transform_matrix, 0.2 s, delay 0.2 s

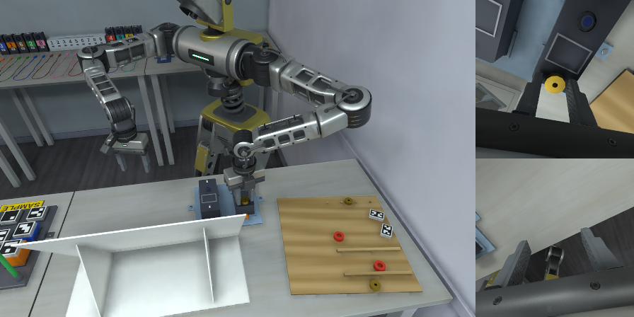R 439 0 132, 0 0 -100, 55 -84 0, 68. L 285 323 76, 0 0 -100, -88 48 0, 32. Base. Camera 790 744 772, -58 -51 -63, -65 76 -2
right matrix: 0.836 0.548 0.001 0.439 0.548 -0.836 0.000 0.000 0.001 0.001 -1.000 0.132; gripper: 0.068
left matrix: -0.480 -0.877 -0.001 0.285 -0.877 0.480 -0.001 0.323 0.001 0.000 -1.000 0.076; gripper: 0.032
base: 0.000 0.000 0.000

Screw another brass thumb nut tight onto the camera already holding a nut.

right matrix: 0.836 0.548 0.002 0.439 0.548 -0.836 0.000 0.000 0.001 0.001 -1.000 0.132
left matrix: 0.443 -0.897 0.001 0.284 -0.897 -0.443 0.001 0.323 0.000 -0.001 -1.000 0.075
